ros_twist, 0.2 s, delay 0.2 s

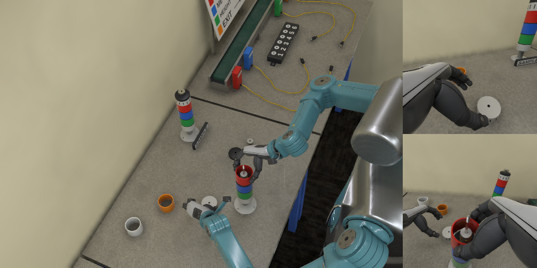R 453 7 216, 20 50 -84, 93 -37 0, 52, tips 14 10 125, 21 77 125, 4 77 126. L 568 110 82, 8 -61 -79, -99 -12 0, 70, tips 15 -4 124, 21 -89 125, 4 -90 125. Base. Camera 85 775 1554, 34 -51 -79, -89 -44 -10

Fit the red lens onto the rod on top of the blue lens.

right_twist: {linear: {x: 0.001, y: 0.000, z: -0.022}, angular: {x: 0.00, y: 0.01, z: 0.00}}
right_gripper: {position: 0.038}
right_thumb: {thumb_x: 0.000, thumb_y: 0.000, thumb_z: 0.000}
right_index: {index_x: 0.000, index_y: 0.000, index_z: 0.000}
right_middle: {middle_x: 0.000, middle_y: 0.000, middle_z: 0.000}
left_twist: {linear: {x: 0.009, y: -0.064, z: -0.098}, angular: {x: 0.00, y: 0.00, z: 0.00}}
left_gripper: {position: 0.070}
left_thumb: {thumb_x: 0.000, thumb_y: 0.000, thumb_z: 0.000}
left_index: {index_x: 0.000, index_y: 0.000, index_z: 0.000}
left_middle: {middle_x: 0.000, middle_y: 0.000, middle_z: 0.000}
cmd_vel: {linear: {x: 0.000, y: 0.000}, angular: {z: 0.00}}
